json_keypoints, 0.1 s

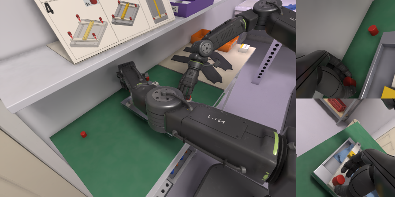R 435 -58 62, 0 0 -100, -9 100 0, 26, tips 13 21 104, 19 59 105, 3 60 105, -11 55 102, -24 58 92. L 720 41 17, 0 0 -100, -84 54 0, 16, tips 13 -23 105, 18 -52 105, 4 -52 105, -11 -50 103, -24 -56 92. Base. Camera 234 429 522, 50 -53 -69, -76 -65 -6
{"right": {"points": [435.0, -58.1, 181.6, 437.0, -81.0, 61.6, 432.9, -35.2, 61.6], "thumb": [13.1, 20.8, 104.4], "index": [18.5, 59.1, 105.1], "middle": [2.9, 59.7, 105.3], "ring": [-10.6, 55.4, 102.0], "little": [-24.0, 58.1, 92.0]}, "left": {"points": [720.2, 40.3, 137.2, 705.0, 50.3, 17.2, 735.4, 31.0, 17.2], "thumb": [12.7, -23.1, 104.6], "index": [18.1, -51.8, 105.2], "middle": [3.5, -51.8, 105.5], "ring": [-10.9, -50.0, 102.6], "little": [-23.5, -55.7, 92.1]}, "base": [0.0, 0.0, 0.000]}

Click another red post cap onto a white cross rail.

{"right": {"points": [464.9, -70.5, 201.2, 464.1, -98.2, 81.2, 465.5, -42.4, 81.3], "thumb": [13.1, 14.9, 104.3], "index": [17.5, 63.7, 105.1], "middle": [2.9, 63.2, 105.2], "ring": [-10.6, 63.7, 102.0], "little": [-24.0, 65.3, 91.8]}, "left": {"points": [720.3, 40.7, 136.4, 711.9, 46.5, 16.4, 728.8, 35.8, 16.4], "thumb": [12.7, -25.5, 104.5], "index": [17.6, -49.0, 104.9], "middle": [3.5, -48.9, 105.0], "ring": [-10.9, -45.8, 102.6], "little": [-23.5, -49.1, 92.1]}, "base": [0.1, 0.0, -0.001]}
